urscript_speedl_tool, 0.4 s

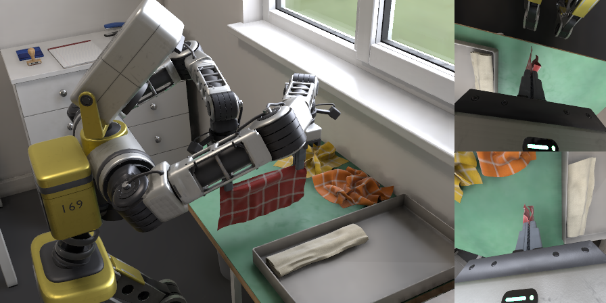R 145 720 1160, -4 100 -2, 43 0 -90, 2. L -36 718 1074, 0 100 0, -43 0 90, 2. Base. Camera 875, -3 50 86, 100 5 0

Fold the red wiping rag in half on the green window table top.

speedl(in_tool([0.000, -0.030, 0.000, 0.00, 0.01, 0.00]), a=5) # right
rq_move(255) # right
speedl(in_tool([-0.001, 0.031, 0.000, 0.00, 0.00, 0.00]), a=5) # left
rq_move(255) # left
set_base([0.000, 0.000, 0.000])
